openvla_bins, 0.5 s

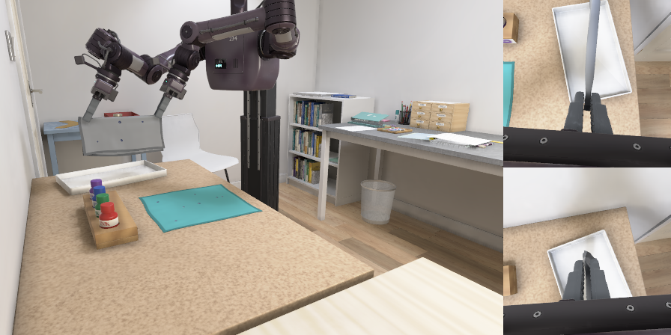R -500 -153 1038, -46 89 2, -43 -24 87, 8. L -307 -176 1125, -46 89 3, -42 -24 88, 9. Base. Camera 335, 0 -96 -27

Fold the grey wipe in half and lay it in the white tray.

129 128 127 128 128 128 13 129 129 127 128 128 128 10 126 121 128
